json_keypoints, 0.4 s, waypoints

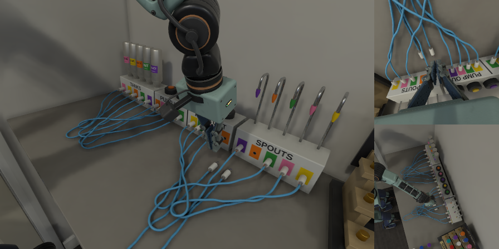R 550 -226 951, 37 1 -93, -2 100 0, 3. Base. Camera 220 -419 1227, 65 56 -52, 68 -74 6
{"arm": {"points": [505.4, -227.0, 1062.8, 550.1, -237.2, 951.3, 549.5, -214.3, 951.3]}, "base": [0.0, 0.0, 0.000]}

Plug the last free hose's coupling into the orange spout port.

{"arm": {"points": [483.4, -281.9, 1058.0, 527.9, -291.1, 946.5, 527.4, -271.1, 946.5]}, "base": [0.3, 0.0, 0.000]}
